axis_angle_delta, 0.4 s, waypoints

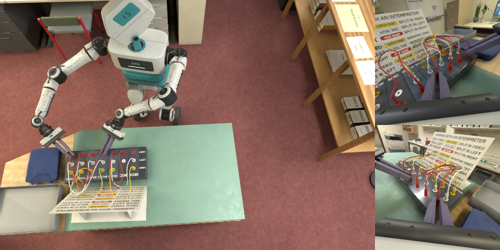R 693 -297 84, 50 71 -49, 82 -58 0, 11. L 645 -115 82, 81 -34 -48, -39 -92 -1, 11. Base. Camera 962 401 1507, -37 -3 -93, -15 99 2

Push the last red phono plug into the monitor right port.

right position: -0.1 0.0 0.0; rotation: -0.93 0.32 -0.17 0.6; gripper: 2.6
left position: -0.1 0.0 0.0; rotation: 0.39 0.92 0.00 0.7; gripper: 2.6
base: 0.0 0.0 0.0
